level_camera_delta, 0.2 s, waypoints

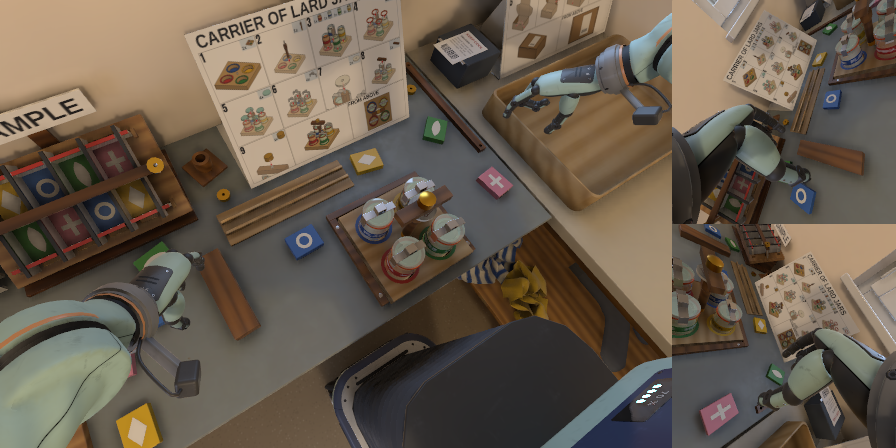R 355 445 404, 0 100 0, -91 0 42, 40, tips 12 3 105, 13 75 105, 5 36 62. L -160 447 101, -1 100 -1, -9 -1 -100, 41, tips 13 -3 105, 13 -76 105, 6 -36 62. Base. Camera 656, 5 91 41, 100 -6 0

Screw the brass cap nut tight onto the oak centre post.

done
